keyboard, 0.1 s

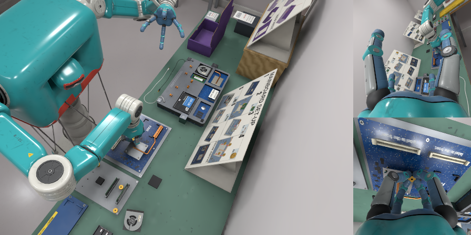R -105 830 432, -1 100 0, 87 1 50, 9, tips 0 -11 123, 11 0 123, 0 12 122, -12 0 123. L -9 551 727, -7 7 -100, -100 -5 7, 126, tips 0 73 123, 73 0 123, 0 -73 123, -73 0 123. Base. Camera 866, 6 84 54, 100 -8 0

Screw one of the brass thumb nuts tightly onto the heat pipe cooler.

R> e13 x9
